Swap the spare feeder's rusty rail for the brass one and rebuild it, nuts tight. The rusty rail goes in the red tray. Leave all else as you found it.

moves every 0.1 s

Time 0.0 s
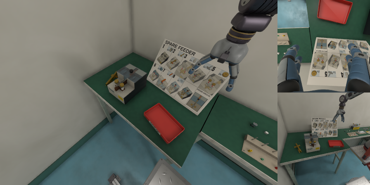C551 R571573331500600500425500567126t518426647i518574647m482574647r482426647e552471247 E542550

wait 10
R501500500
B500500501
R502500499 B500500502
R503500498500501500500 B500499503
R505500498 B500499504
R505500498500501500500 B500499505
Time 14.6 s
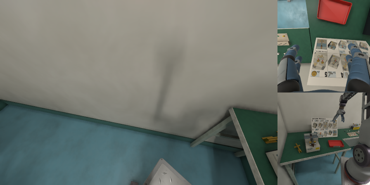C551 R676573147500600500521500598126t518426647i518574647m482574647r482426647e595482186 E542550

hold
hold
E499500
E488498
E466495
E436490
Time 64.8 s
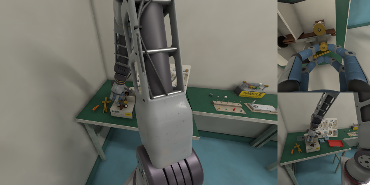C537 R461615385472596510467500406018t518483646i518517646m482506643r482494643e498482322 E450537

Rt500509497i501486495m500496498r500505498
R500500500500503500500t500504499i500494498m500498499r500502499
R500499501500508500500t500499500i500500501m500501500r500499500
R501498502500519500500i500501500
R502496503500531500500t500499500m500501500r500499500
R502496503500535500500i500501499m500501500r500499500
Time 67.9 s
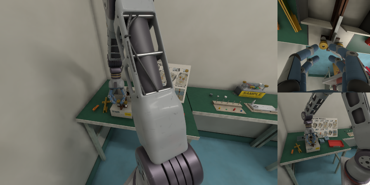C537 R464614380498596472600500492027t518479646i518522646m482521646r482479646e492490333 E450537

R494500502500561501500
R495500503500561501500
R496500504500561501500
R497501505500559500500
R498503505500550500500
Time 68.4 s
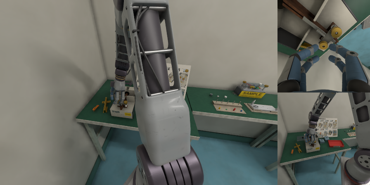C537 R461614383473596489540501409027t518479646i518522646m482521646r482479646e498485328 E450537

R499505504500537500500
R500504502500520501500
hold
R500500500
hold
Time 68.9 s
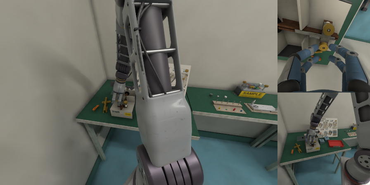C537 R460615384470596499507501400027t518479646i518522646m482521646r482479646e498484326 E450537

hold
R500500500500499499500
R500500500500498499500t500504500i500497500m500497500r500503500
R500500499500496500500i500496500m500496500r500504500
R500500499500493500500t500505500i500496500m500496500r500504500
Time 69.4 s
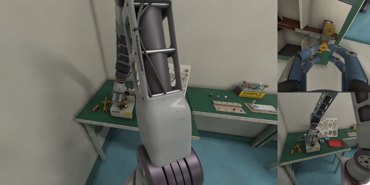C537 R460615384471596498511501401022t518481647i518519646m482519646r482481646e498484326 E450537

R501500498500484500500t500499500i500496500m500496500r500504500
R501500497500471500500t500503499i500497499m500497499r500503499
R502500496500456500500t500507497i500491497m500492497r500508497
R502500496500445500500t500512495i500485494m500487494r500513494
R504501496500439500500t500511496i500486495m500490496r500510496
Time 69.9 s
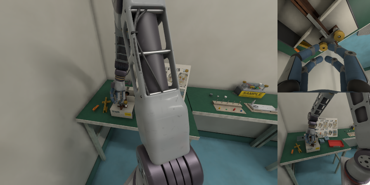C537 R462615381479596480572501430019t519483646i518518646m482508642r482493642e496487330 E450537

R505500496500437500500t500511496i500485494m500493497r500507497
R506500497500437499500
R506500498500438499500
R506500500500438499500m500497499
R506500501500438500500
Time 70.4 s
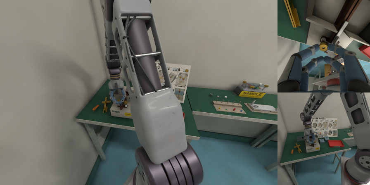C537 R465615381506596473597500523018t519483646i518517646m482507642r482494642e489491334 E450537

R506500503500437500500
R505500504500437499500
R504500505500438499500
R503500505500438499500
R502500506500438500500
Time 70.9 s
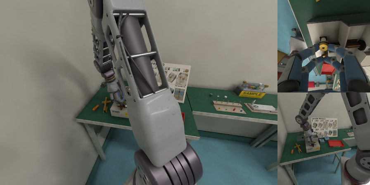C537 R468615384528596497512500599018t519483646i518517646m482507642r482494642e484489328 E450537

R501500506500437500500
R499500506500437500500
R498500506501438500500
R497500505501439500500
R496500504500441500500
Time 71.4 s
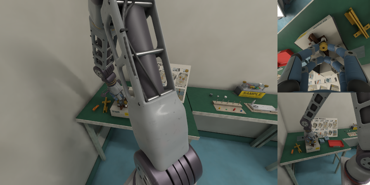C537 R466615387516596524417500556018t519483646i518517646m482507642r482494642e487484320 E450537

R496500503500448500500
R497500502500456501500
R497500501500461501500
R497500501501465500500
R497500501501469500500i501484494r500503499
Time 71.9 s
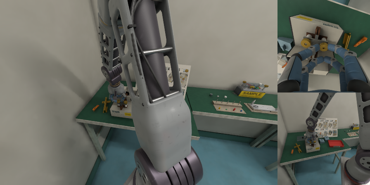C537 R464615388496596529401501486018t519484646i518518646m482507642r482494642e493481317 E450537

R497500500500472501500
R497500500500473501500i501484494
R497500500500472500500i501484494
R497500500500471500500t499506498i501490496m500501501r500499501
R497500499500471500500t499505498i502491497m500503501r500497501
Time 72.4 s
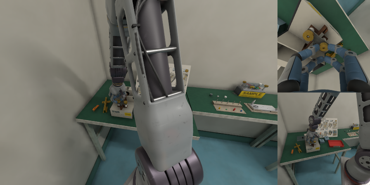C537 R462615387483596524420500441019t519483646i518518646m482507643r482493643e496481318 E450537

R498500499500471500500t499507498i502490497m500501501r500499501
R497500498500470500500t500509497i502487495m500498499r500502499
R498500498500468501500t500510496i502485494m500495498r500505498
R498500497500466501500i502484494
R498500498500475500500i502485494
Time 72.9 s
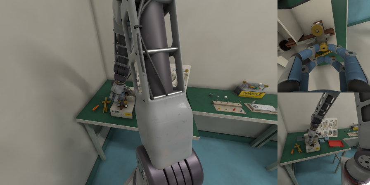C537 R461615386473596511462500407018t518483646i518517646m482507642r482493642e498482321 E450537

Rt500507498i502489496m500501500r500499500
R499500500500497500500i502488496m500499500r500501500
Rt500509497i502486495m500498499r500502499
Rt499511496i502485494m500496498r500504498
R500500500500501500500t499509496i502487495
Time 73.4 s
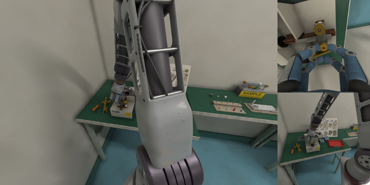C537 R461615385472596510467500406018t518483646i518518646m482507642r482493642e498482322 E450537

R500500501500504500500t500504499i501494499m500499500r500501500
R499499501500508500500t500499500i500501500m500501500r500499500
R500498502500519500500
R501497502500531500500t500499500m500502500r500499500
R502497503500535500500t500499500i500500499r500498501
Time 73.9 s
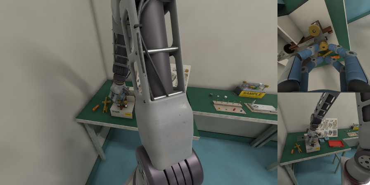C537 R461614387477596518439500421022t518481646i518519646m482508642r482492642e498481320 E450537

R502498502501532500500t500498500i500502500m500503501r500497501
R503500502500529500500t500497500r500497500
R503499502500529500500t500499500m500504501r500496501
R502499502500529500500m500507502r500492502
R502500501500529500500t500499500m500507502
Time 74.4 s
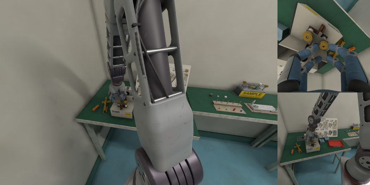C537 R463613388488595527408500462025t518479646i518521646m482514644r482485644e496480317 E450537

R503500501500529500500m500507502r500493502
R503500501500529500500
R503500500500531500500m500504501r500496501
R504501500500535500500
R505500499500540500500m500502501
